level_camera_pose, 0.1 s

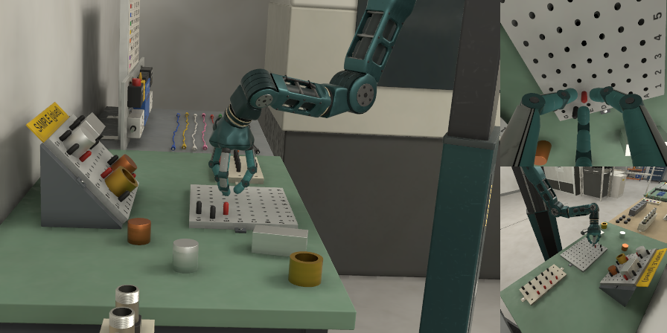R -22 425 1503, -1 100 0, 71 0 -70, 22, tips 0 -19 152, 16 9 152, -17 10 152. Base. Camera 499, 1 24 97, 100 -6 0
R495606626499600500571500430022t500500500i500500500m500500500 B500500500

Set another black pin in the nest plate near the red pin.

R497605638500600500571500430024t500499501
